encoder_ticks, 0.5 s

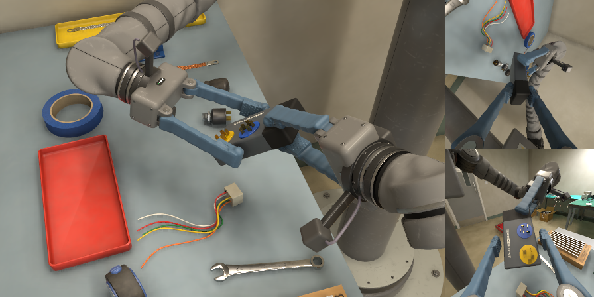R joints 51 5 -44 55 -105 119 -134, 482 104 176, -60 78 -17, 77 62 11, 90. L joints 21 54 -21 113 -88 79 -153, 454 158 215, 7 -91 -41, 33 -37 87, 30. Camera 731 523 685, -30 -60 -74, -88 47 -2
2626,2100,1547,2674,857,3406,518,90,2292,2666,1812,3334,1044,2941,311,30

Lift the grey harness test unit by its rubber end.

2649,2131,1559,2683,861,3424,553,90,2291,2666,1813,3334,1046,2941,310,15
